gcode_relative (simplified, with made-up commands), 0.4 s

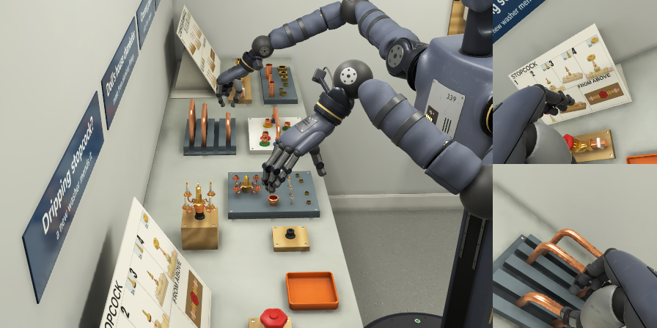R 450 -668 130, 6 -2 -100, 95 -32 6, 8, tips 15 30 124, 15 63 126, 6 44 74, -10 41 66, -21 39 60. L 588 165 329, 0 0 -100, -100 0 0, 96, tips 15 12 123, 21 -106 124, 4 -106 125, -13 -107 122, -28 -104 102. Camera 1033 1106 933, -30 -82 -49, -94 35 -1

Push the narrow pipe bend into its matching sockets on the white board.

T1 G91 G1 X1.4 Y0.9 Z-10.2 A0.1 B-0.7 C0.0 S8.3
T2 G91 G1 X0.0 Y0.1 Z0.0
